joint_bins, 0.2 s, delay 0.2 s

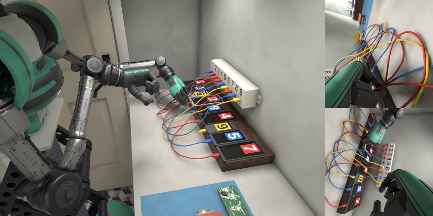R joints 11 11 -50 137 -28 -91 -25, 386 -41 1073, 60 -50 -62, 64 77 0, 9, tips 18 30 106, 18 64 108, 6 43 74, -10 40 66, -21 39 60. L joints 30 31 -24 73 79 -65 -110, 566 199 893, 55 -10 -83, 18 98 0, 0, tips 17 -41 123, 17 -54 126, 6 -45 63, -10 -43 56, -22 -42 51. Torso joints 362. Base. Camera 272 -641 1418, 18 83 -52, 97 -25 -6

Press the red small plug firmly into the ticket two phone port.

128 128 128 128 128 128 128 25 128 128 128 128 128 128 128 128 128 128 128 128 128 128 128 131 126 127 124 128 128 126 0 128 128 128 128 128 128 128 128 128 128 128 128 128 128 128 128 128 128 128
